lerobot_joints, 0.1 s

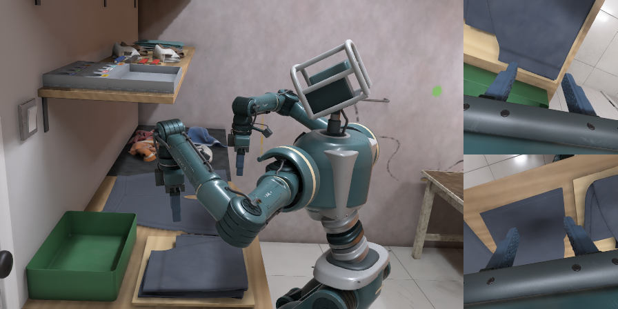R joints 111 2 -83 99 -68 93 -121, 308 81 1020, 0 1 -100, -65 76 1, 66. L joints 87 110 -60 121 111 -115 67, 218 459 1020, -6 -7 -100, -77 64 0, 66. Torso joints 316. Base. Camera -523 1189 1516, 59 -75 -31, -77 -63 6
{"right_j1.pos": 110.6, "right_j2.pos": 1.7, "right_j3.pos": -83.3, "right_j4.pos": 99.3, "right_j5.pos": -68.3, "right_j6.pos": 93.1, "right_j7.pos": -120.8, "right_grip.pos": 60, "left_j1.pos": 87.5, "left_j2.pos": 110.1, "left_j3.pos": -59.8, "left_j4.pos": 121.5, "left_j5.pos": 111.4, "left_j6.pos": -114.9, "left_j7.pos": 67.4, "left_grip.pos": 60, "t1.pos": 316.4, "forward.pos": 0.0, "left.pos": 0.0, "turn_left.pos": 0.0}

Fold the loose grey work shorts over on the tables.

{"right_j1.pos": 110.6, "right_j2.pos": 1.8, "right_j3.pos": -83.3, "right_j4.pos": 99.4, "right_j5.pos": -68.3, "right_j6.pos": 93.1, "right_j7.pos": -120.8, "right_grip.pos": 60, "left_j1.pos": 87.5, "left_j2.pos": 110.1, "left_j3.pos": -59.8, "left_j4.pos": 121.5, "left_j5.pos": 111.5, "left_j6.pos": -114.9, "left_j7.pos": 67.5, "left_grip.pos": 60, "t1.pos": 316.4, "forward.pos": -1.8, "left.pos": 5.6, "turn_left.pos": -0.2}
